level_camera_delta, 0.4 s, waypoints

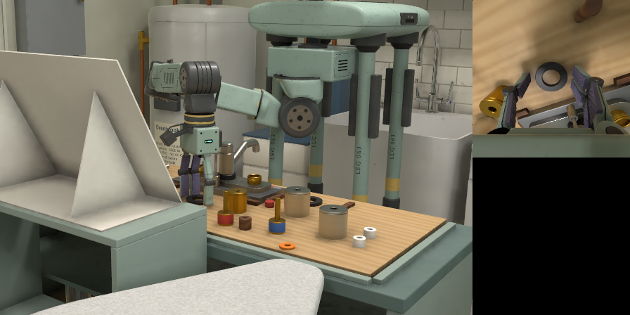R -73 382 1344, 0 100 0, -50 0 86, 74. Camera 412, 0 22 98, 100 -2 0

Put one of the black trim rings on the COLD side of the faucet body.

R500500500500500500476
